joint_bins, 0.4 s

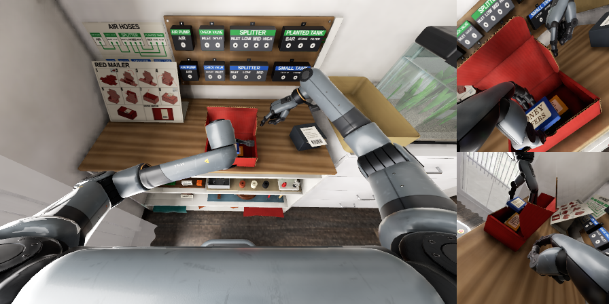R joints 48 43 -32 70 91 -82 -64, 641 -221 915, -1 0 -100, 9 100 0, 0, tips 35 77 95, 30 110 121, 6 40 65, -13 38 59. L joints 38 32 -61 117 14 -90 73, 506 -1 913, -1 0 -100, -100 5 1, 54, tips 17 -14 124, 27 -80 125, 6 -87 124, -16 -80 121. Torso joints 679. Base. Head 0 55. Camera 122 -1 1423, 57 0 -82, 0 -100 0

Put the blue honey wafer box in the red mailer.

128 128 128 129 128 128 128 0 128 128 128 128 128 128 128 128 128 128 128 128 132 115 122 93 124 150 127 103 128 128 128 128 128 128 128 128 128 128 128 128 128 128 128 128 128 128
